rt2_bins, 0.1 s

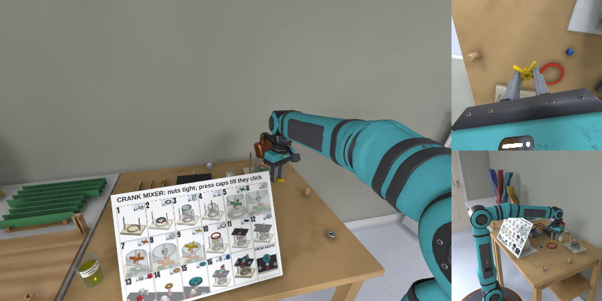R 591 103 932, 0 0 -100, -61 79 0, 26. Base. Camera -67 252 1393, 88 6 -47, 7 -100 -1

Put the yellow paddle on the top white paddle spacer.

0 144 130 135 128 128 137 214 128 128 128
